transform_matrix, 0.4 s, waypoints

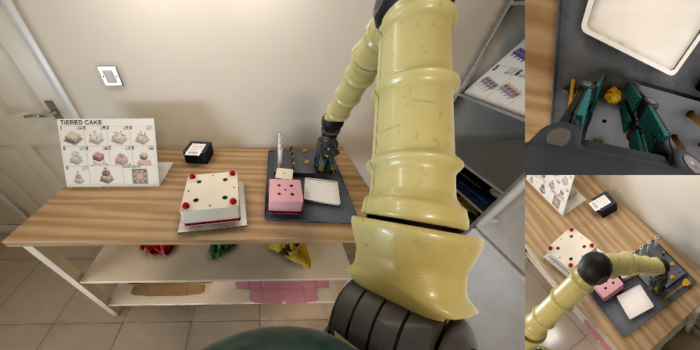R 564 -748 50, 0 0 -100, 66 75 0, 37. Base. Head -37 38. Camera 119 -53 616, 62 -48 -62, -61 -80 0
matrix: -0.754 0.657 0.002 0.564 0.657 0.754 0.003 -0.748 0.000 0.004 -1.000 0.050; gripper: 0.037
base: 0.000 0.000 0.000
head: -0.651 0.668

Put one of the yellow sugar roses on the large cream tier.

matrix: -0.753 0.658 0.002 0.564 0.658 0.753 -0.003 -0.749 -0.003 -0.001 -1.000 0.050; gripper: 0.013
head: -0.649 0.668
